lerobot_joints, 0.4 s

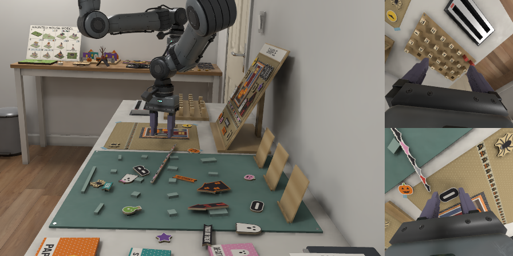R joints 17 36 -83 101 -44 -59 84, 167 -125 844, 0 0 -100, -63 77 0, 47. L joints 0 0 2 101 0 -101 -2, 430 259 993, 0 0 -100, 0 100 0, 94. Torso joints 738. Base. Camera -387 -1173 1214, 52 81 -29, 85 -53 4
{"right_j1.pos": 16.7, "right_j2.pos": 36.4, "right_j3.pos": -82.7, "right_j4.pos": 101.3, "right_j5.pos": -44.3, "right_j6.pos": -59.2, "right_j7.pos": 84.3, "right_grip.pos": 50, "left_j1.pos": -0.2, "left_j2.pos": 0.0, "left_j3.pos": 2.0, "left_j4.pos": 101.5, "left_j5.pos": -0.1, "left_j6.pos": -101.3, "left_j7.pos": -1.9, "left_grip.pos": 100, "t1.pos": 737.7, "forward.pos": 0.0, "left.pos": 0.0, "turn_left.pos": 0.0}

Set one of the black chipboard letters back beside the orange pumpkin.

{"right_j1.pos": 16.9, "right_j2.pos": 36.9, "right_j3.pos": -81.0, "right_j4.pos": 101.6, "right_j5.pos": -46.7, "right_j6.pos": -58.6, "right_j7.pos": 85.0, "right_grip.pos": 45, "left_j1.pos": -0.2, "left_j2.pos": 0.0, "left_j3.pos": 1.9, "left_j4.pos": 101.4, "left_j5.pos": -0.1, "left_j6.pos": -101.3, "left_j7.pos": -1.8, "left_grip.pos": 100, "t1.pos": 737.7, "forward.pos": 0.0, "left.pos": -0.2, "turn_left.pos": 0.0}
